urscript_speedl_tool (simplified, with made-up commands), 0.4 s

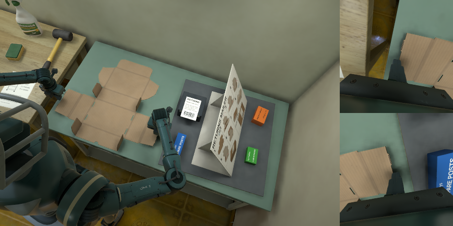R 4 1220 473, 0 100 -1, 94 0 -34, 0. L -545 1220 669, 0 100 1, 94 1 -33, 0. Base. Camera 1262, 4 90 43, 100 -5 0

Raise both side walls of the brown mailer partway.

right: speedl(in_tool([0.001, 0.008, 0.052, 0.00, 0.00, 0.00]), a=5)
right: rq_move(255)
left: speedl(in_tool([0.000, -0.005, 0.053, 0.00, 0.00, 0.00]), a=5)
left: rq_move(255)
set_base([0.000, 0.000, 0.000])
